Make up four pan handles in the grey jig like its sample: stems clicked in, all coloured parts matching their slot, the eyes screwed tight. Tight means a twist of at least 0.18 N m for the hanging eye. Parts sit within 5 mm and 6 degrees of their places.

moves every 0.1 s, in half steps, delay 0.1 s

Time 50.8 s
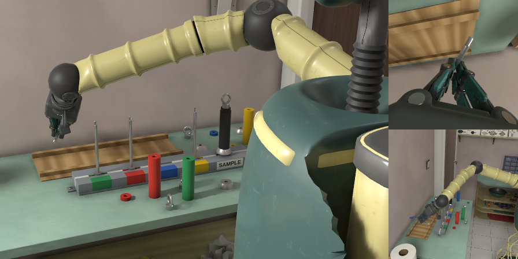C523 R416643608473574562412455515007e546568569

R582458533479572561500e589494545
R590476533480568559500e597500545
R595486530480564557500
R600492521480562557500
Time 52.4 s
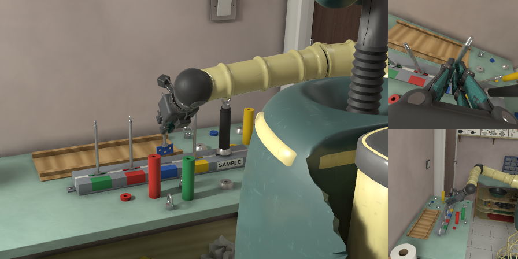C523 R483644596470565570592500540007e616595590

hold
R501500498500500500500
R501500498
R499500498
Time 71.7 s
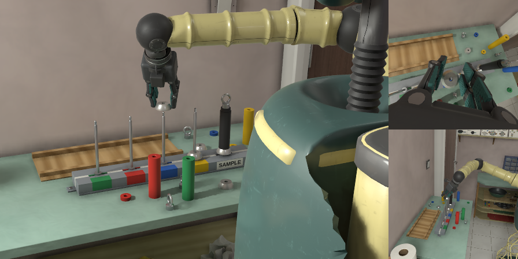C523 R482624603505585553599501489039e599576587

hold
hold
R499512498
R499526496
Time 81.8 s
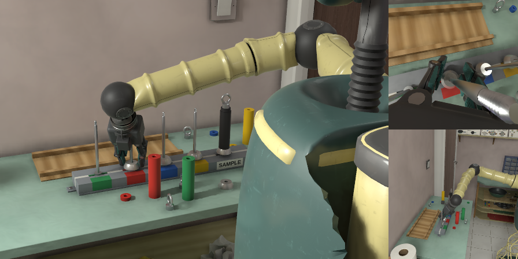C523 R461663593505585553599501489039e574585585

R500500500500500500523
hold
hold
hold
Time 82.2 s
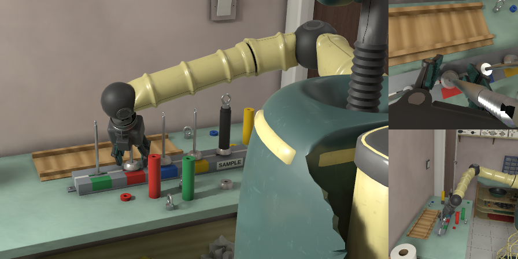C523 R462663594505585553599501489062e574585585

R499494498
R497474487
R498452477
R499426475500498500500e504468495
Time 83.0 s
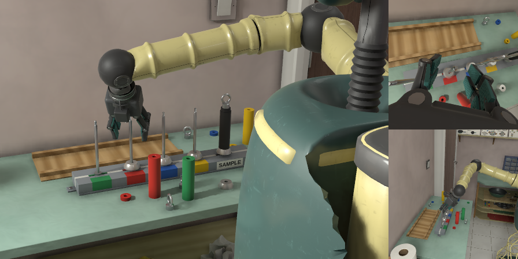C523 R462633588504585553600501492062e577571582

R541410501498494499500
R568442500500492500500
R590480498500492500500e594492513
R598516500500494500500e597512516
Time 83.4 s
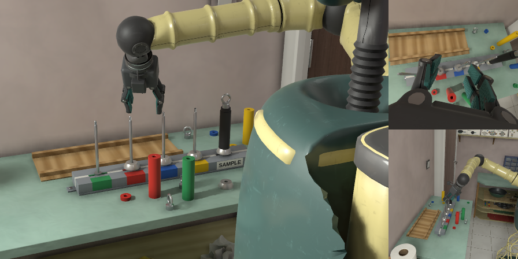C523 R478623587500585553600501498062e593564583

R595540501501496498500e591520515
R592556498499496498500e586528513
R590562498e586532511
R589564500498498499500e585532507
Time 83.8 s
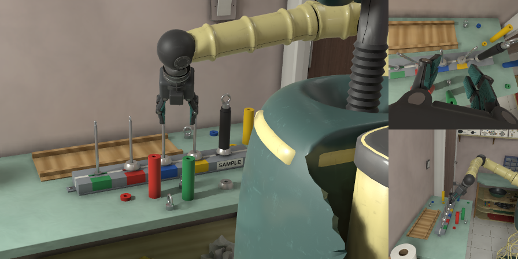C523 R498635587499585553600501501062e613569586

R585562499500496500500e582536504
R584562496501496498500
R582566498501496498500
R573570497
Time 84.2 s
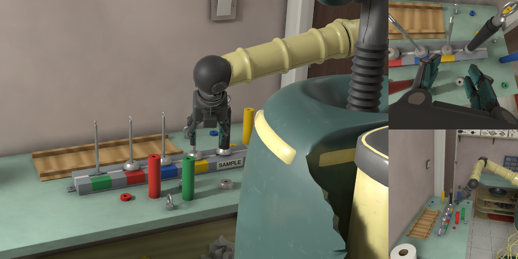C523 R515648587497584554600501504062e631577586

R561572498498498499500
R534568499498498499500
R511558499500498500500
R499534498
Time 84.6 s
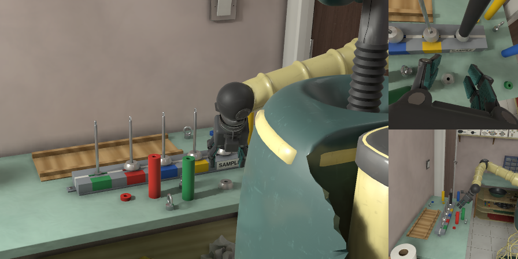C523 R523664586496585553600501506062e638584586

hold
hold
hold
hold
R496500501
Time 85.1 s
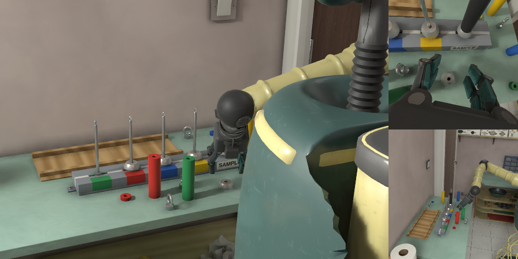C523 R523664586496585553600501506062e638585586

hold
hold
R498500499
hold
hold
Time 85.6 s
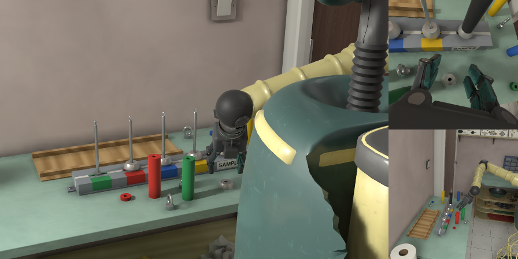C523 R522664587496585553600501506062e637585586

R501522498e497522503
R501544498
R502544501
R502528501
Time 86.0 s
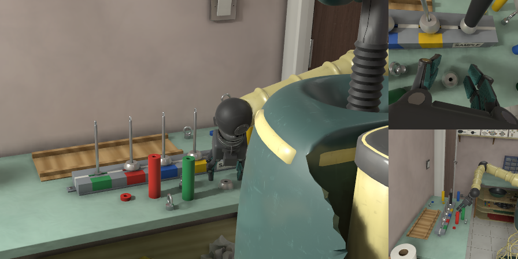C523 R523671587496585553600501506062e637590587

R501514498
hold
hold
R500500500500500500490
R498500499500500500490
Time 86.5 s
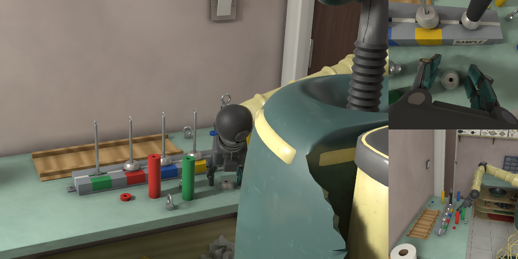C523 R523672586496585553600501506062e637591587

R498502499500500500477
R499502502
hold
R499504502
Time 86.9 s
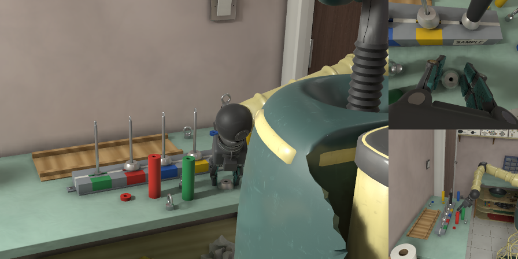C523 R523672586496585553600501506040e637590587

R499500502
R499474502500500500496
R499444502
R490418497
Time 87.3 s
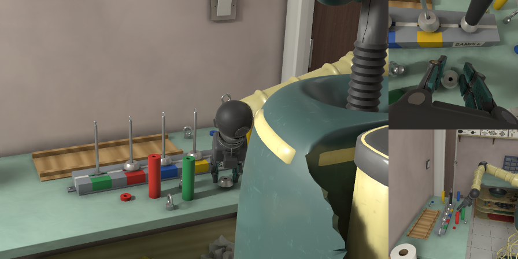C523 R523666587496585553600501506039e638587586

R478408498
R452414499e461454498
R428428499e432466504
R414440497
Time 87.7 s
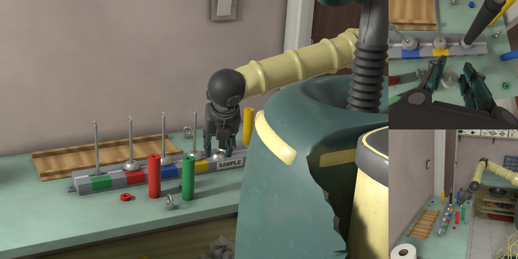C523 R513648586496585553600501506039e630577586

R409446498
R408450495
R407452497
R405456497e410482494
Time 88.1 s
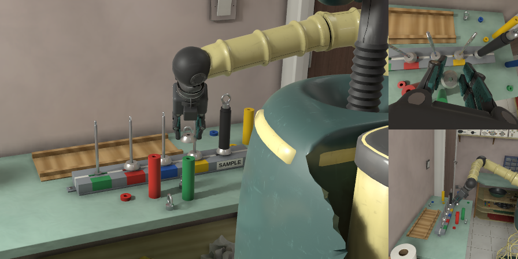C523 R490636586497585553600500505039e610570586

R404458496e409486492
R404458496e410484488
R404456496
R404458496
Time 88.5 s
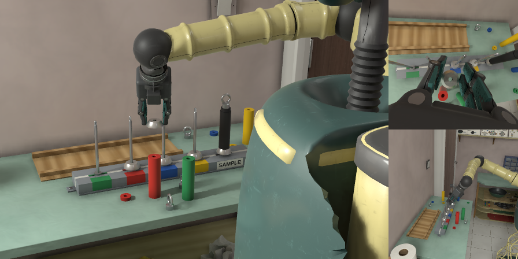C523 R469626585497585553600500505039e590566584

R404458496
R404460496
R405464497
R411478498e420502474
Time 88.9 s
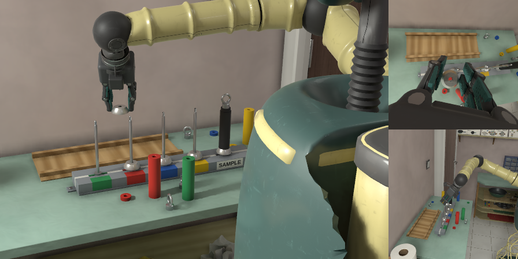C523 R450619585497585553600500505039e570563578

R423498500
R454526500
R484542500
R500532500
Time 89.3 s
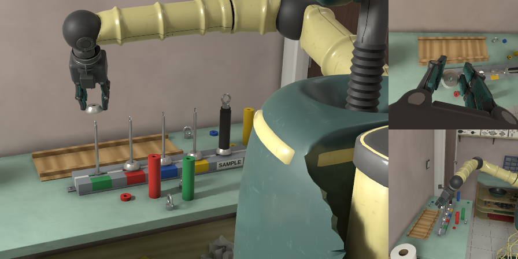C523 R439623585497585553600500506039e560566575

hold
hold
R500500500
hold
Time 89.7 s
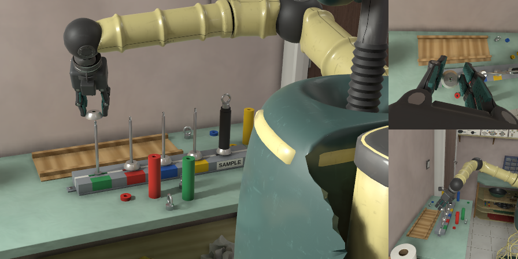C523 R439625585496585553600501506039e560567576

R502500501
R502506501
R504520499
R504534499
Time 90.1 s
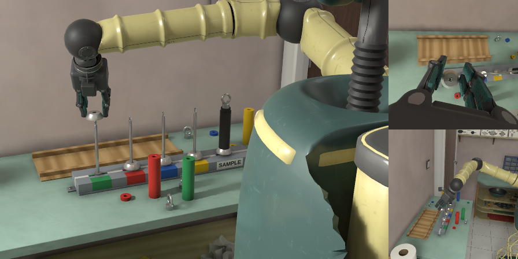C523 R440628585496585553600501506039e561568576

R502540501500498500500
R500552500
R500572500
R499588502
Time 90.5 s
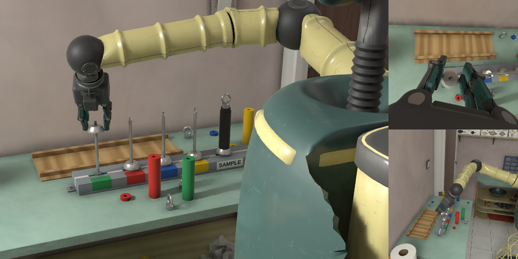C523 R440638585496585553600501507039e560573578

R499594502e491554510
R500588500
R500574500
R502556501
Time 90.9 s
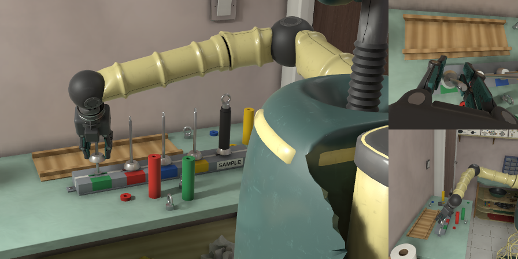C523 R440657585496585553600501507039e558584579

R502538501
R500522500
hold
hold
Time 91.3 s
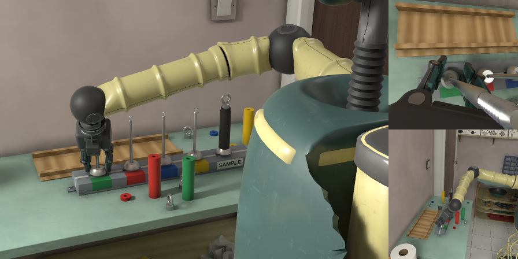C523 R440663585496585553600501507039e557586580

hold
hold
R498500499500500500516
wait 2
R501500498
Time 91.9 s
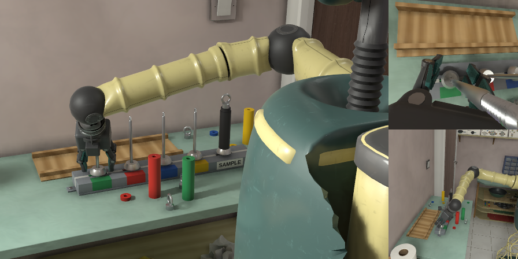C523 R440663585496585553600501507055e557587580

R502488492
R503468482501498498500
R501442475497492495500
R501420475493482488500
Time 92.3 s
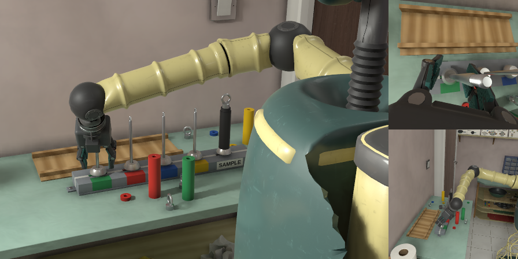C523 R440656582496585552600499509055e558582579

R507408483486470482500
R513404491480456476500e529460502
R527408493475442470500e542468507
R547418488471430469500e554478515
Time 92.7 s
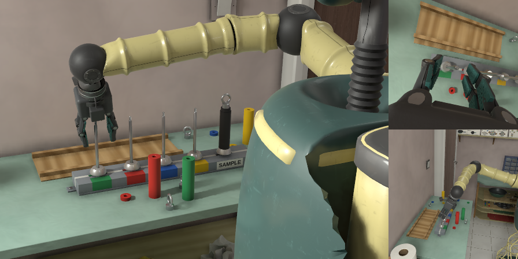C523 R445634578497593537586484548055e564573579

R568442479470428473500
R585474476473432478500
R596502476476438483500
R598518477477442487500
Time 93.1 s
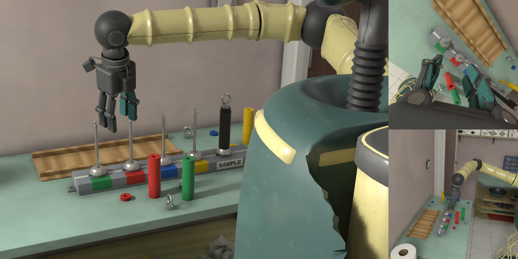C523 R463630573497598517550486586055e581573584

R589532477476444489500
R576546479475446491500e568558523
R552556485479456492500e549558518
R524560494487472496500e522546510
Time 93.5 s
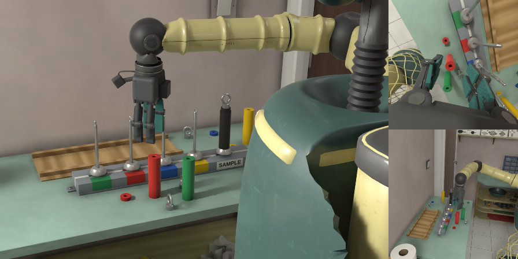C523 R477640569499600502516498599055e596583589

R505544497494486498500e505530505
R499520498e499514502
Re496508501
hold
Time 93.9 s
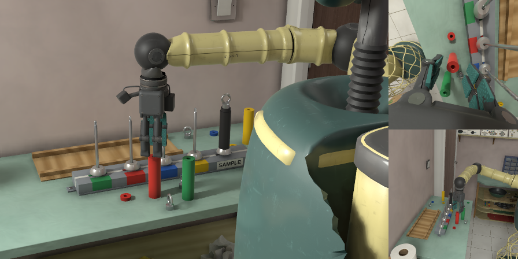C523 R477644569499600500512500599055e597588589

hold
R500518500
R501534498
R501542498
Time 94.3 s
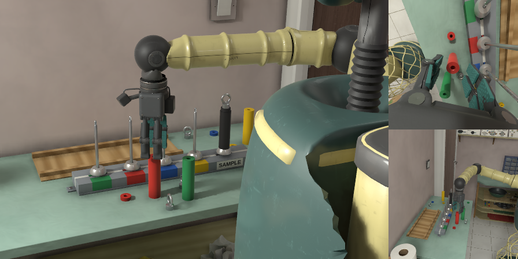C523 R478647569499600501512500599055e597589590

R501542498
R501538498
R500530500
R500518500
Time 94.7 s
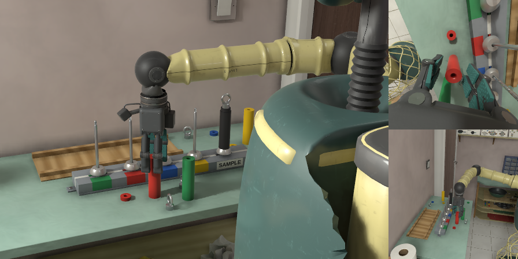C523 R478656569499600500512500599055e597593590

hold
R502500501
hold
hold
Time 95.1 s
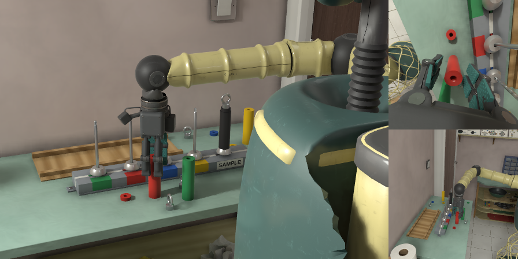C523 R478657569499600500512500599055e597593590

hold
R498500499500500500460
R498500499500500500460
R500500500500500500460
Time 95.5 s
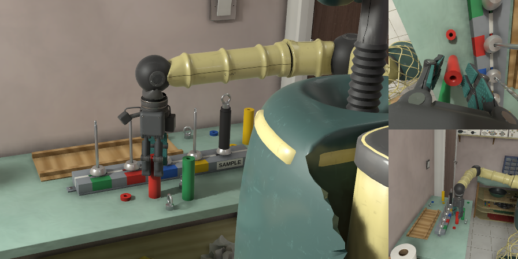C523 R478657569499600500512500599027e597593590

R501498498500500500470
hold
hold
R500486500
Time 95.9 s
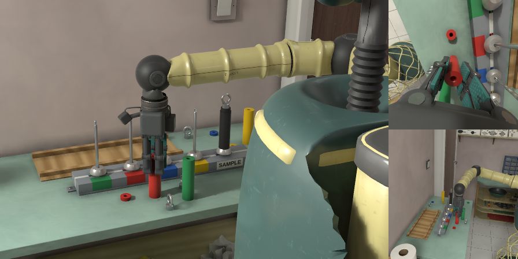C523 R478657569499600500512500599027e597593590

R500460500
R500434500e501468496
R498414501e497464495
R497406503
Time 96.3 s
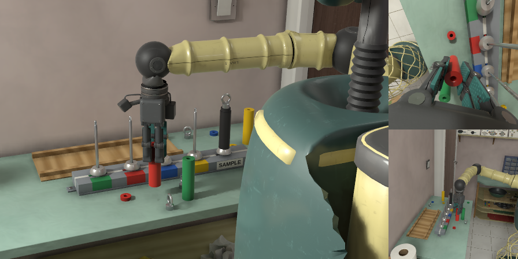C523 R478641569499600500512500599027e597587590

R494404507
R488406513
R481410524e480458488
R472418536e472466488
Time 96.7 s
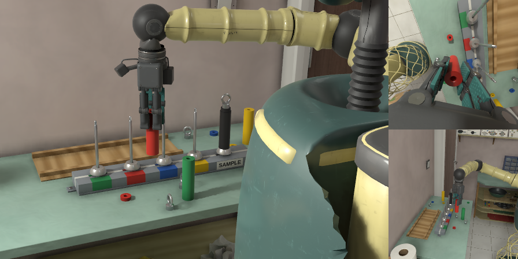C523 R475623572499600500512500599027e595577587

R462430548e462472487
R454440554
R451456559
R456474556
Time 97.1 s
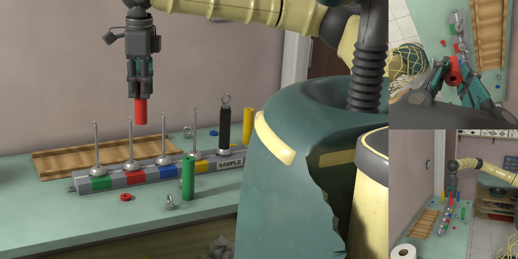C523 R466610584499600500512500599027e586571585

R465494544
R478504527502500501500
R489504509
hold
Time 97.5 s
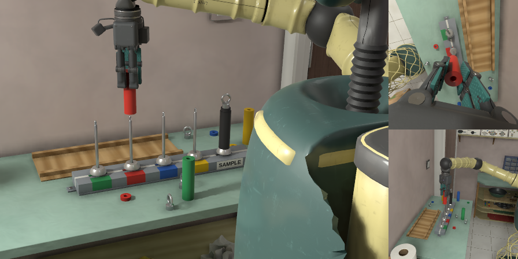C523 R461609590499600500512500599027e580571583

hold
hold
hold
R500500500
R504500501
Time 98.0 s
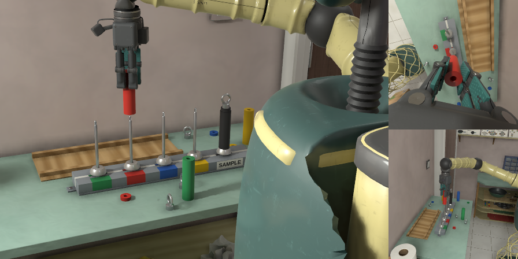C523 R461609590499600500512500599027e580571583

hold
hold
hold
R499512498
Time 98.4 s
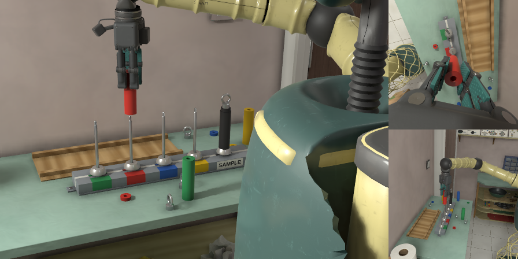C523 R461610591499600500512500599027e581571584

R501524498
R500534500
R500540500
R501556498e504532509
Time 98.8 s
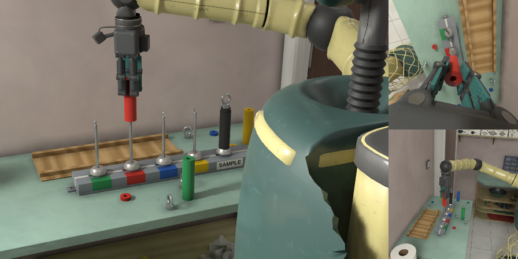C523 R461618590499600500512500599027e581574585

R501572498e503542511
R500582500e499542510
R500584500e502542509
R500574500e502536507
